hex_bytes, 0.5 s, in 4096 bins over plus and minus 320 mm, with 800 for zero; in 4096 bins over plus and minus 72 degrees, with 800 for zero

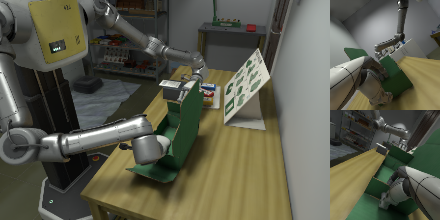R -34 614 631, -6 97 25, 43 -20 88, 0, tips 18 42 123, 20 56 123, 7 49 67, -10 47 58. L 82 550 877, -22 84 -50, 34 54 77, 44, tips 14 -20 134, 26 -80 135, 7 -80 136, -10 -43 71. Base. Camera 1403, 0 54 84, 100 0 0

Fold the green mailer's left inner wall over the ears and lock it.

800800800800800800FFF8068068008008008008008008008008008007FE7AF8358008008008E18008008007FE7F18007FC7F97FD800800800800800800
